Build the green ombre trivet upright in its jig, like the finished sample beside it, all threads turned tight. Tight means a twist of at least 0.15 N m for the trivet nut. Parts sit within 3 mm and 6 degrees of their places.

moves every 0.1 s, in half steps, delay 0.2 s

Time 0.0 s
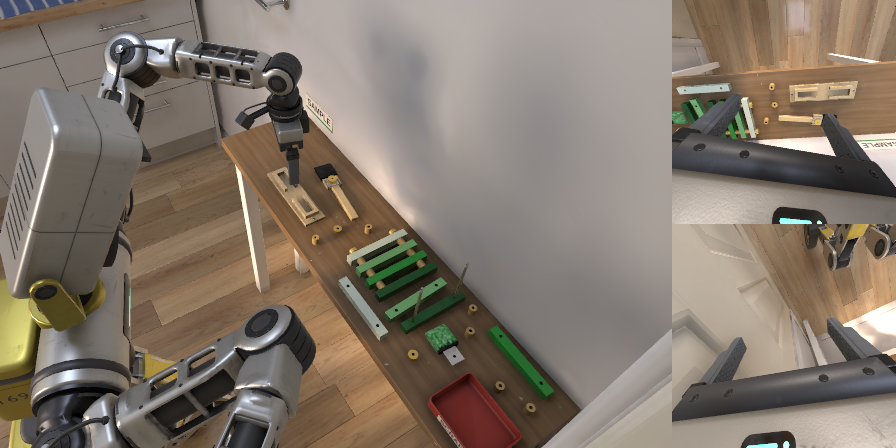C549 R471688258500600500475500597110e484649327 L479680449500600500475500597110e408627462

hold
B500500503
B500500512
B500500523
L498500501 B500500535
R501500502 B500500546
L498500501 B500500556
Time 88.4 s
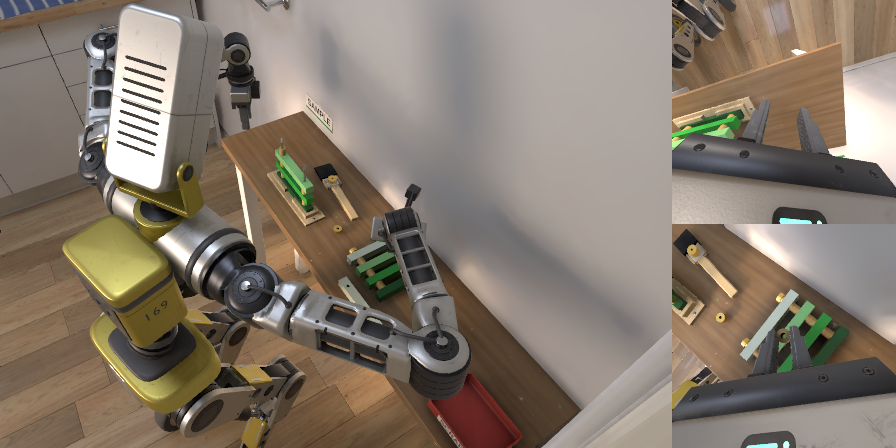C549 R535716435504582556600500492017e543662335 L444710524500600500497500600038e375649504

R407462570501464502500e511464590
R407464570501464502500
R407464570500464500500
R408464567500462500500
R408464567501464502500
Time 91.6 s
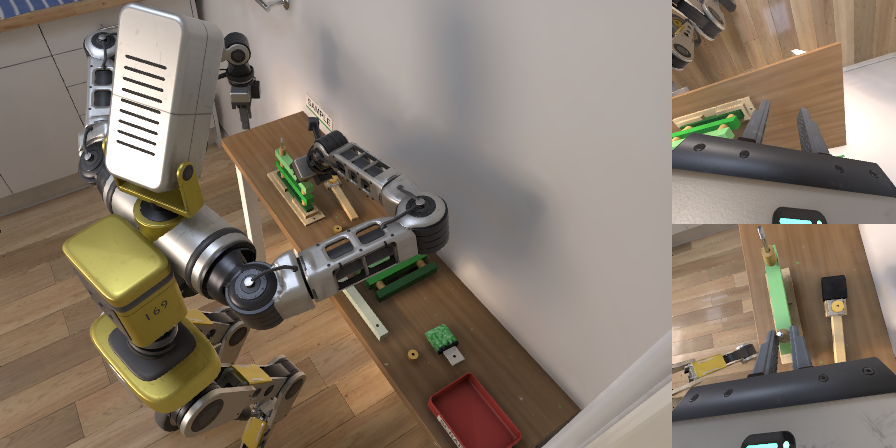C549 R486712474470582549585500552017e541656387 L444710524500600500497500600038e375649504

hold
hold
R500470500
R500440500e494468495
R500422500e491460494
R500430497
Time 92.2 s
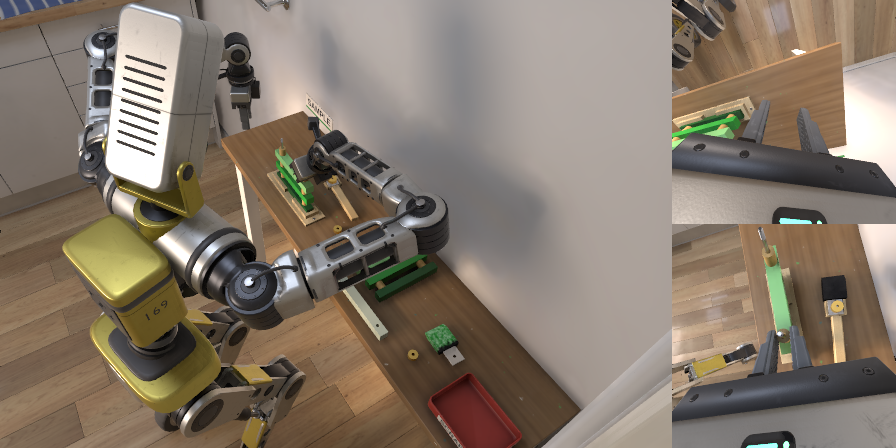C549 R486707474470582549585500552017e540653386 L444710524500600500497500600038e375649504

R506458491
R510488483
R512502479
R512506482
R506504488
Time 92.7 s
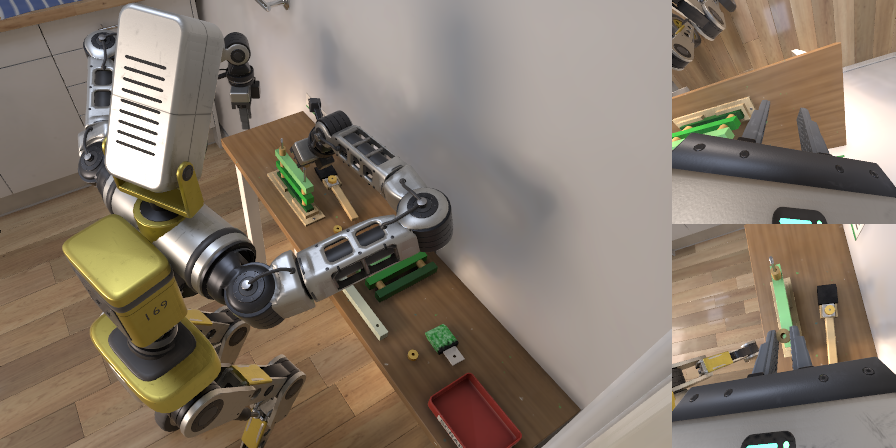C549 R488698471470582549585500552017e541649382 L444710524500600500497500600038e375649504

R502502496
hold
hold
R492500513497500500500
R484500526
R486502525
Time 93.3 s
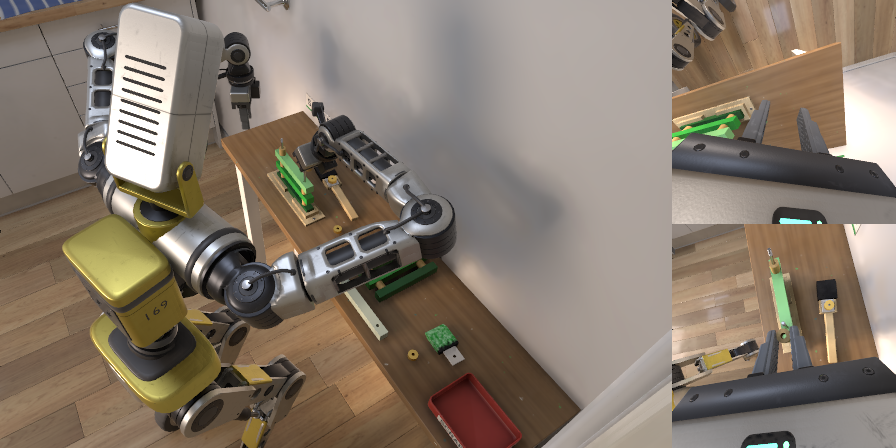C549 R489698469470582549585500552017e541649382 L444710524500600500497500600038e375649504

R493504515
R497508507
R498514501
R500520500
R500528500
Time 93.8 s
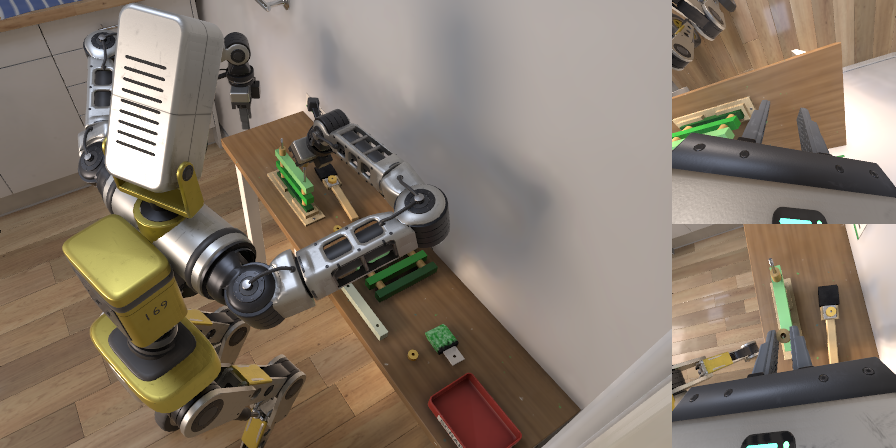C549 R486699474471583548585500552017e540650386 L444710524500600500497500600038e375649504

R500548500
R499562498
R500552500
R500528500e501506502
R500512500e500498500
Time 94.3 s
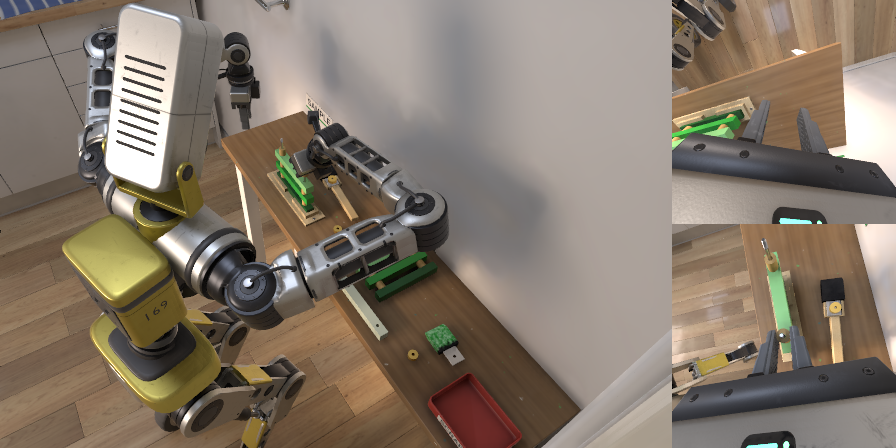C549 R486711474470583547585500552017e541655387 L444710524500600500497500600038e375649504

hold
hold
R500502500500500500512
hold
hold
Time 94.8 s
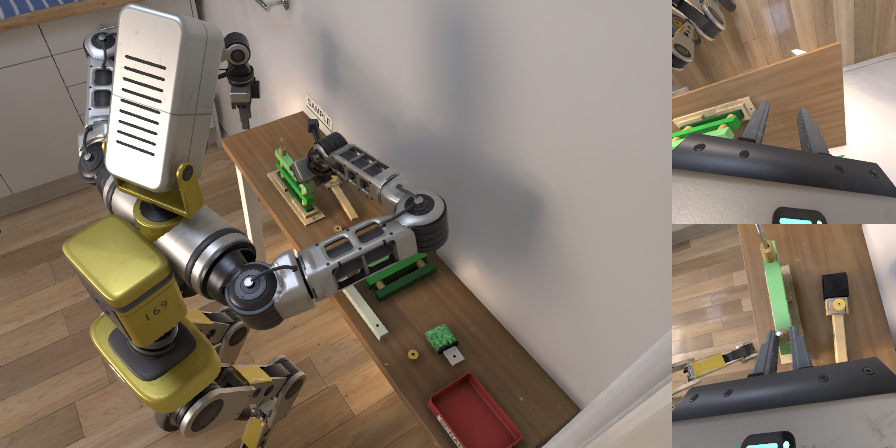C549 R486713474470583548585500552017e540655388 L444710524500600500497500600038e375649504

R500498500
R508498487499500498500
R520496462496500498500
R534504430489500495511
R547518404483500490500
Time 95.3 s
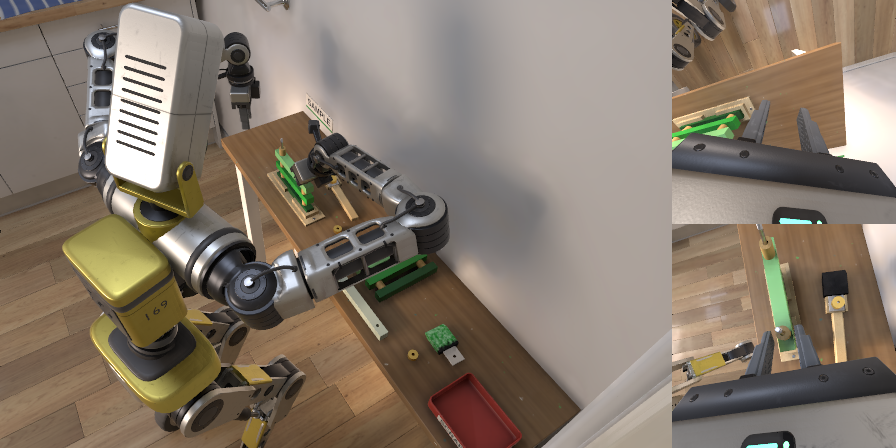C549 R488713470471583547585500552029e542655384 L444710524500600500497500600038e375649504

R553532387478500486500e517492420
R555536379475500486500
R553536377474500484500
R555538379474500484500
R555536379474498484500
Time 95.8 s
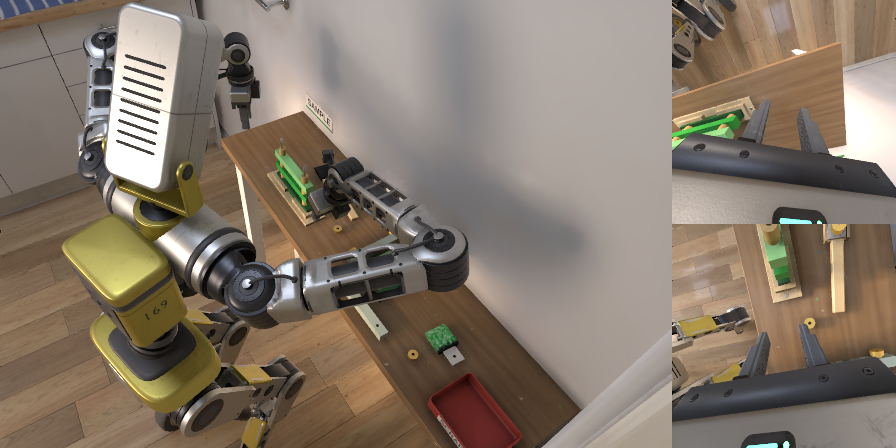C549 R501720441481593531585500552040e546654363 L444710524500600500497500600038e375649504

R556536378475498486500e493512410
R556536378475500486500
R555536379474500484500
R548532391475500486500
R540524414480500489500
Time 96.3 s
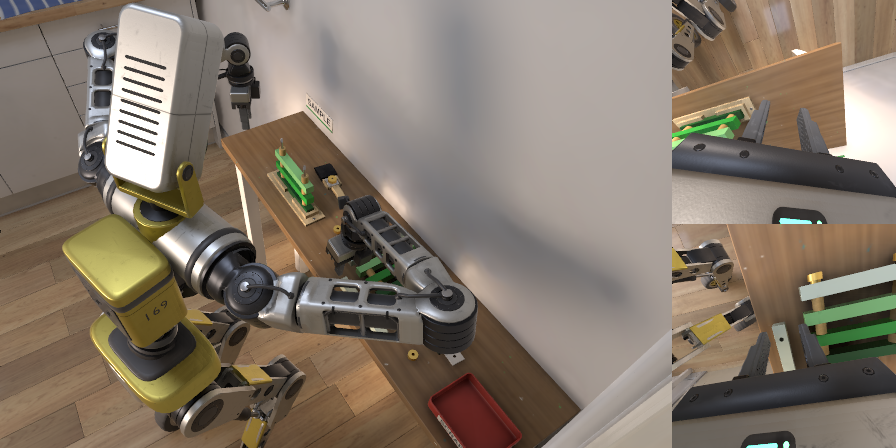C549 R515729410494599509585500553040e544659339 L444710524500600500497500600038e375649504

R527516445487500492500
R512508475
hold
hold
hold
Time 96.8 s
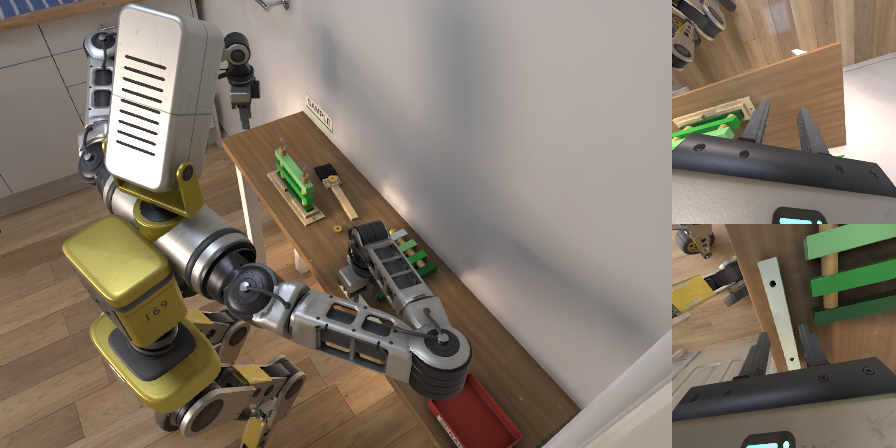C549 R521733397500600500585500553040e541664329 L444710524500600500497500600038e375649504

R500512500
R501524502
R501530502
R501528502
R501524502
R500518500
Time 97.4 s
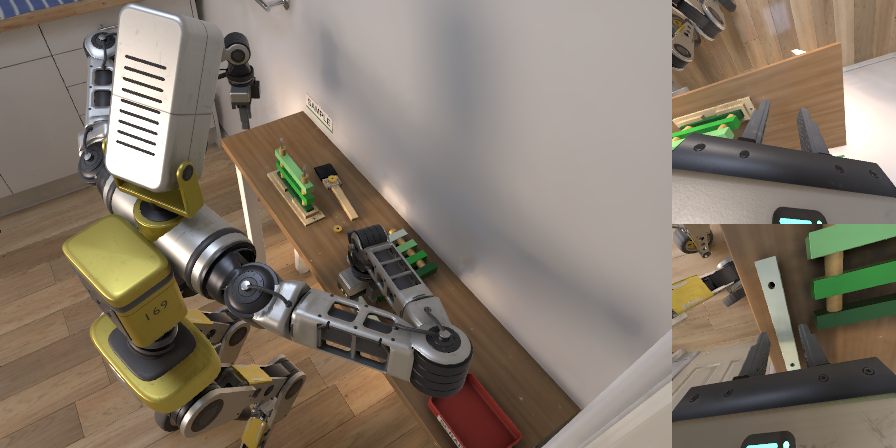C549 R521737397500600500585500552040e541665330 L444710524500600500497500600038e375649504

R500512500
R500506500500500500460
R500502500
hold
hold
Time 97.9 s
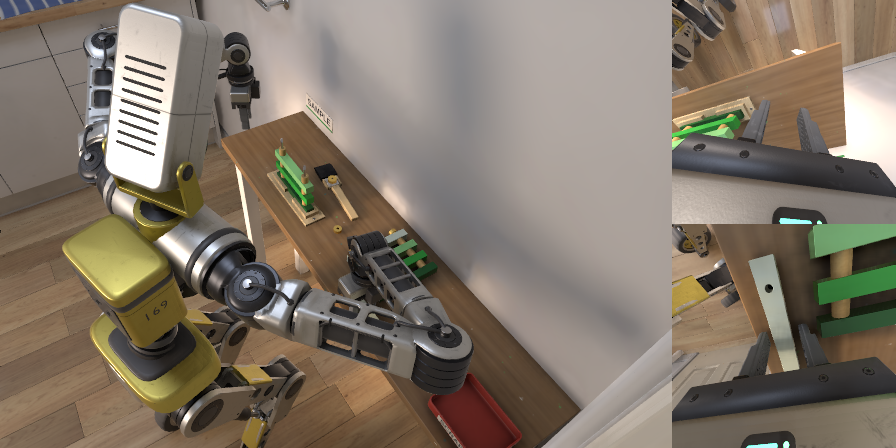C549 R521742397500600500585500553040e542666332 L444710524500600500497500600038e375649504

hold
hold
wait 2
R500496503
R494480512
R484460526
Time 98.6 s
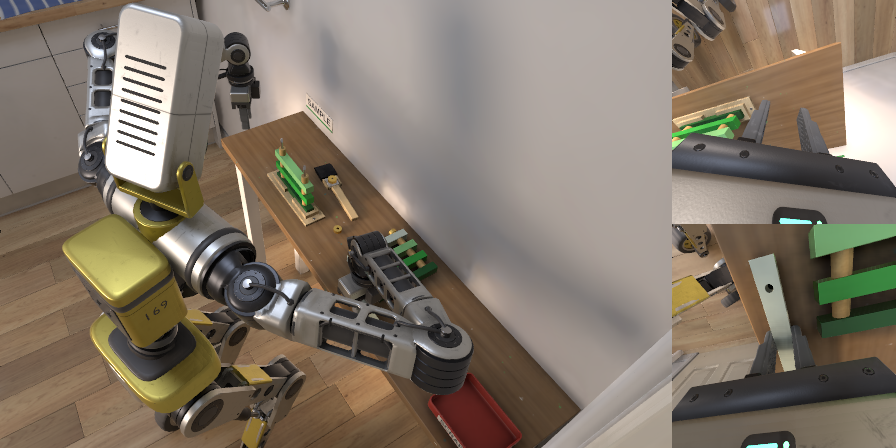C549 R521742397500600500585500553021e542665332 L444710524500600500497500600038e375649504

R463450555
R446450584
R438454600
R436454601
R436454601
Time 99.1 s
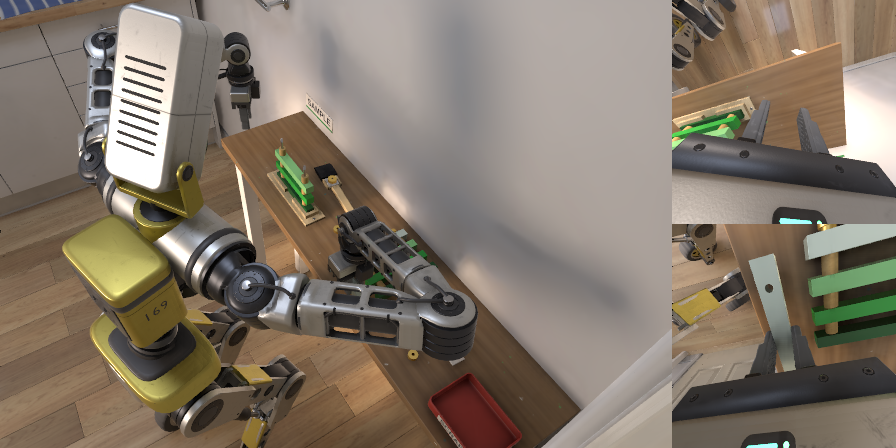C549 R513731411500600499585500553021e546657354 L444710524500600500497500600038e375649504

R436454601e475462622
R436456601e463466618
R436456601e456470609
R436456601
R436454601
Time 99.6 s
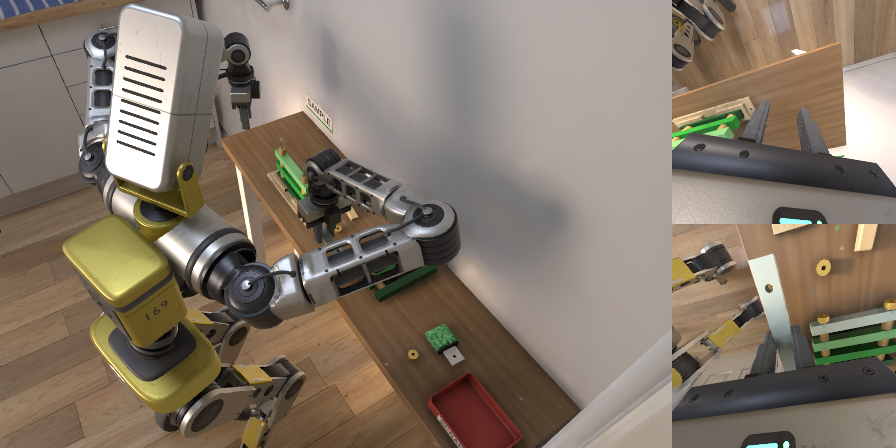C549 R495719438500600499585500552021e539648386 L444710524500600500497500600038e375649504

R436454601
R437454602
R439456601
R440458596
R448464580
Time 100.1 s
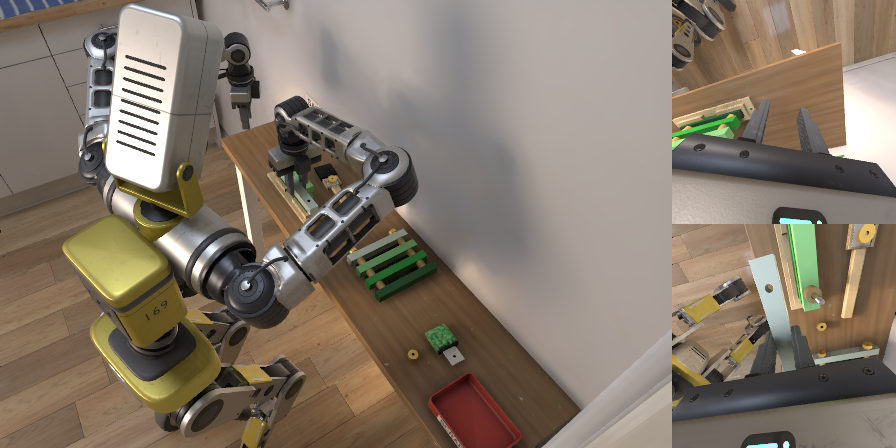C549 R479707464500600499585501553021e521645411 L444710524500600500497500600038e375649504

R464474560
R481486533
R495496511
hold
hold
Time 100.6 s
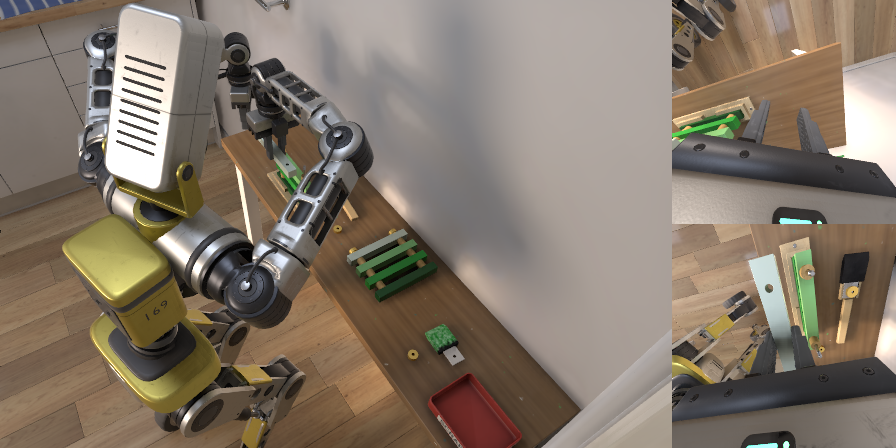C549 R468700480500600499585500553021e508644420 L444710524500600500497500600038e375649504

R520500511
R535502519
R543502524
R538502523
R529502517
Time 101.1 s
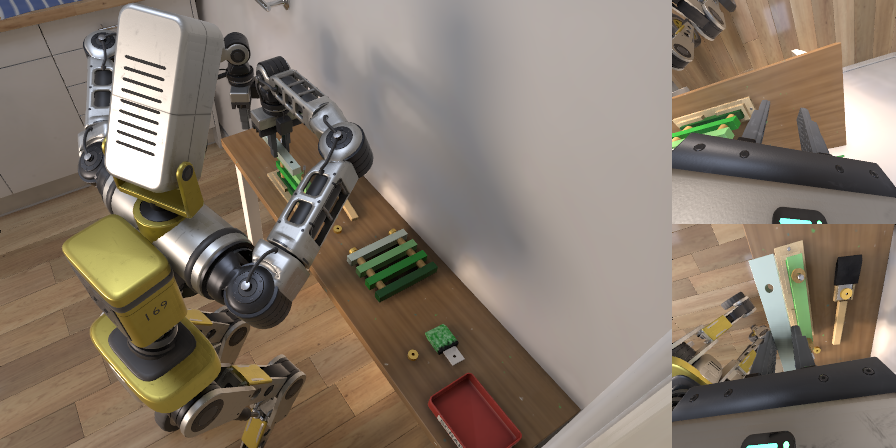C549 R472700482500600500585500553021e509645420 L444710524500600500497500600038e375649504

R517504510
R508508504
R501514502
R500520500
R500524500
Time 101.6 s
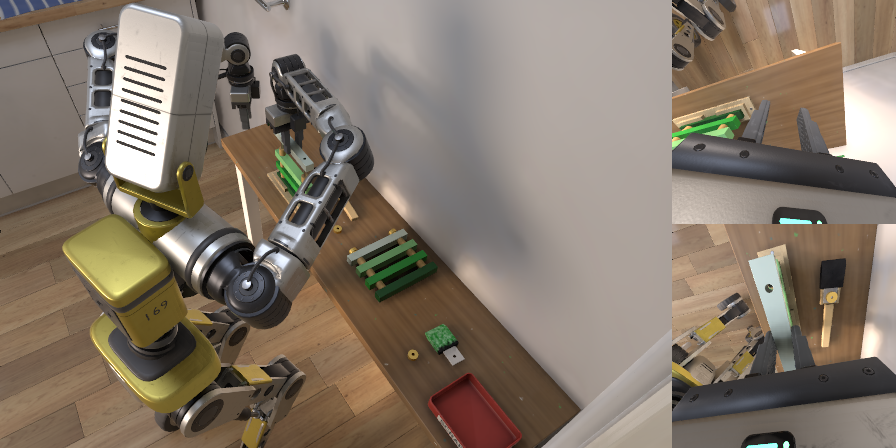C549 R479701486500600500585500552021e509647421 L444710524500600500497500600038e375649504

R500528500
R500528500
R500528500
R502522499
hold
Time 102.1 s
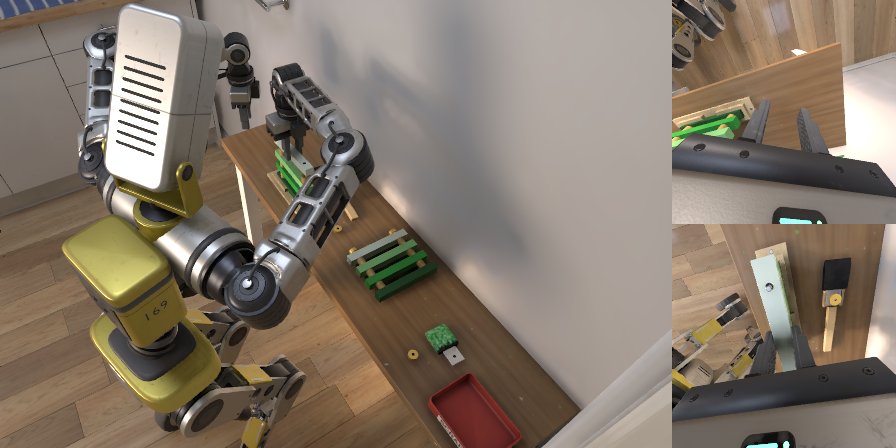C549 R479708486500600500585500553021e510650421 L444710524500600500497500600038e375649504

R502508499
R500504500
hold
R500504500499500498513 L504502499
L527504496
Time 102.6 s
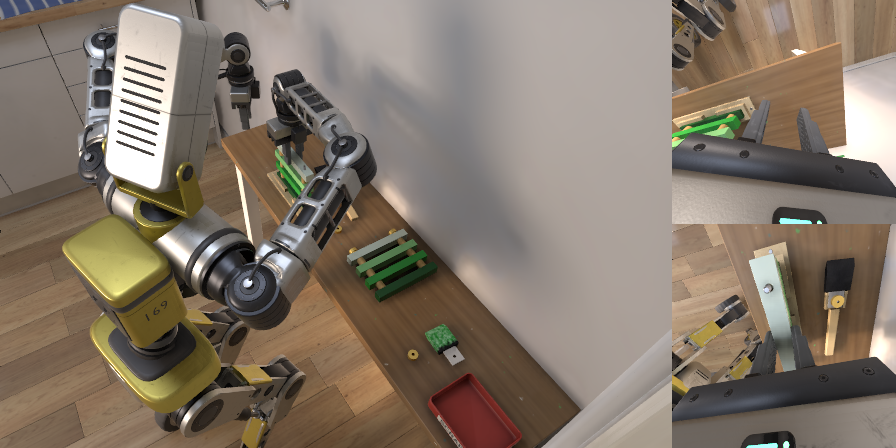C549 R479710486500600501585500552021e511651421 L444710524500600500497500600038e375649504

R502498499 L553508492
R505476494498502501500 L584512488
R512454482500506500500e510468483 L606518484e603494504
R528446453500514500500e536456458 L618520481e614498496
R544450423500522500504 L618520481502500499500e614506489
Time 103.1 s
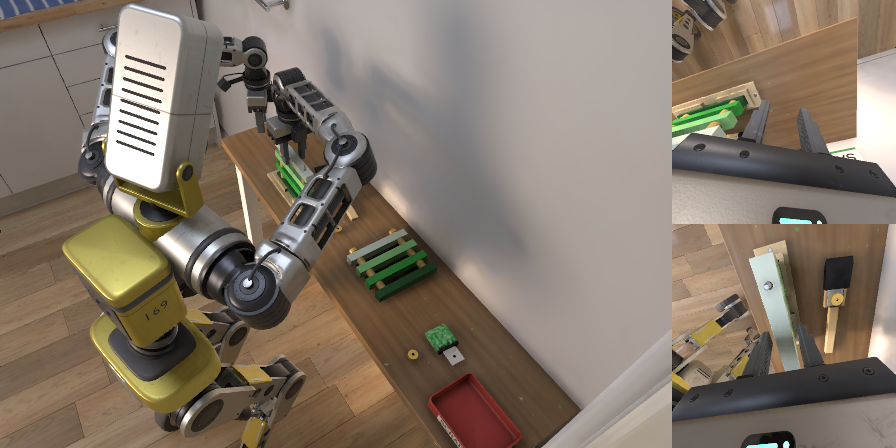C549 R479707485500600500586500552034e511651421 L458712522500600500497500600038e385648505

R556464405500524500500 L618520476e614516482
R558482398500524500500 L616520470e611522474
R559496396498524501500 L607522454e602522468
R560502394498524501500 L596524438e587520464
R560504394498524501500 L580528420e574516463
